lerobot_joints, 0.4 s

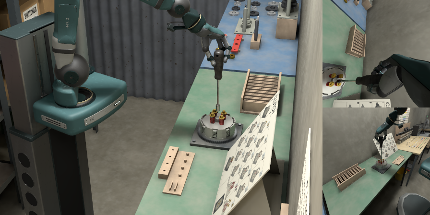R joints -40 -2 121 18 -37, 440 307 303, 38 -15 -91, 37 93 0, 25, tips 16 26 124, 24 65 125, 6 66 125. Torso joints 663. Base. Camera 1182 -1097 1041, -50 71 -50, 83 56 -2
{"j1.pos": -39.9, "j2.pos": -2.0, "j3.pos": 120.9, "j4.pos": 17.7, "j5.pos": -36.7, "grip.pos": 26, "thumb_x.pos": 15.7, "thumb_y.pos": 26.0, "thumb_z.pos": 124.1, "index_x.pos": 23.7, "index_y.pos": 65.1, "index_z.pos": 124.9, "middle_x.pos": 6.0, "middle_y.pos": 66.3, "middle_z.pos": 125.0, "t1.pos": 663.1, "forward.pos": 0.0, "left.pos": 0.0, "turn_left.pos": 0.0}

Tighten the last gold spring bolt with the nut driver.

{"j1.pos": -39.0, "j2.pos": -4.8, "j3.pos": 123.7, "j4.pos": 17.9, "j5.pos": -36.8, "grip.pos": 10, "thumb_x.pos": 17.7, "thumb_y.pos": 57.0, "thumb_z.pos": 113.1, "index_x.pos": 21.7, "index_y.pos": 50.7, "index_z.pos": 119.9, "middle_x.pos": 6.0, "middle_y.pos": 51.8, "middle_z.pos": 119.0, "t1.pos": 663.1, "forward.pos": 0.0, "left.pos": 0.1, "turn_left.pos": 0.0}
